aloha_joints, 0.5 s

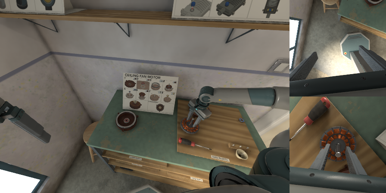R joints 69 77 -97 118 -108 68 -54, 433 -455 939, 0 0 -100, 99 14 0, 48. L joints 102 61 -69 141 -61 104 -95, 356 282 1277, 0 0 -100, 0 -100 0, 128. Torso joints 865. Base. Camera 132 -25 1593, 68 -21 -70, -29 -96 0
[1.782, 1.073, -1.212, 2.468, -1.071, 1.818, -1.665, 1.00, 1.208, 1.348, -1.690, 2.063, -1.884, 1.195, -0.934, 0.38, 0.865, 0.000, 0.000, 0.000]

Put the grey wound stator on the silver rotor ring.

[1.783, 1.076, -1.210, 2.471, -1.070, 1.817, -1.666, 1.00, 1.240, 1.361, -1.664, 2.096, -1.853, 1.247, -0.928, 0.00, 0.865, 0.000, 0.000, 0.000]
